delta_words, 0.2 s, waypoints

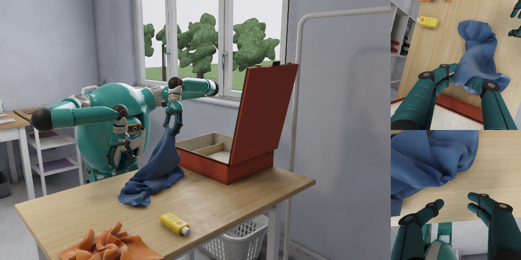R -341 503 1374, -4 100 -3, -75 -5 -66, 45, tips 0 -32 146, 12 30 147, -12 30 147. L -109 373 1412, -7 89 -45, -79 23 57, 0, tips 0 11 145, 12 -2 145, -12 -2 146. Base. Camera 624, 0 25 97, 100 1 0

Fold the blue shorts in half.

R right 13 away 11 close 1t500500500i500500500m500500500 L right 27 down 16 near 23 tipnear 3t500474485i500520489m500520488 B500500500
